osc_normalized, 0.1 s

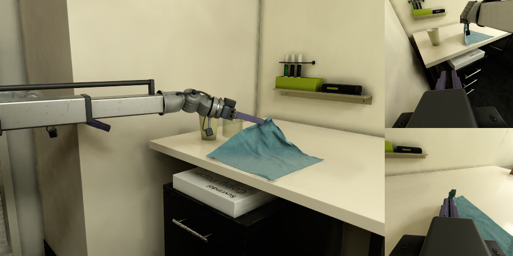R 1000 -477 854, 78 -55 -30, -58 -82 0, 2. L 629 -124 828, 82 -41 -41, -45 -89 0, 13. Camera 149 -1140 1068, 63 74 -22, 76 -65 0

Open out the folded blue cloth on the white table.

[0.032, 0.053, -0.020, 0.012, 0.037, 0.104, 0.91, 0.000, 0.000, 0.000, 0.000, 0.000, 0.000, 0.67]
